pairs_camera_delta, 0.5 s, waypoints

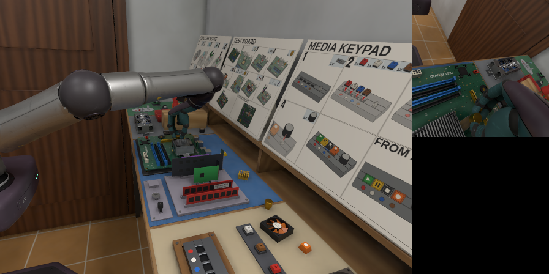R -95 -7 841, -5 92 39, -81 -27 52, 11, tips 16 34 124, 24 61 125, 6 59 124, -10 41 64, -21 39 58. Base. Camera 372, 6 -92 -38

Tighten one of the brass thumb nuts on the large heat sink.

position x=-1 y=+2 z=-2 rotation rx=-3.3 ry=+49.8 rz=+21.2 grip=-11 thumb thumb_x=+1 thumb_y=+16 thumb_z=-6 index index_x=-2 index_y=-9 index_z=-3 middle middle_x=+0 middle_y=-6 middle_z=-3 ring ring_x=+0 ring_y=+0 ring_z=-6 little little_x=+1 little_y=+1 little_z=-5 | base forward=+0 left=+0 turn_left=+0.0
